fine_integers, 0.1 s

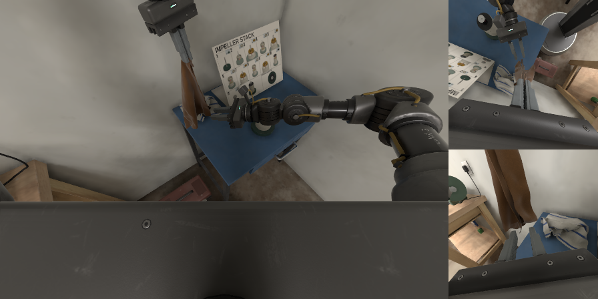R 522 34 976, 26 90 -35, 96 -28 0, 26. L 531 102 1197, -5 -17 -98, -72 69 -8, 3. Base. Head 0 62. Camera 115 0 1440, 47 0 -88, 0 -100 0
52223,3417,97573,-17034,-12802,-11850,2561,53128,10234,119712,11717,-27860,2098,256,0,0,0,-9,10807

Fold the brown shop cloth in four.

52641,5115,96956,-17050,-12794,-11857,2561,53130,10241,119716,11705,-27862,2100,347,3,0,-4,-4,10804
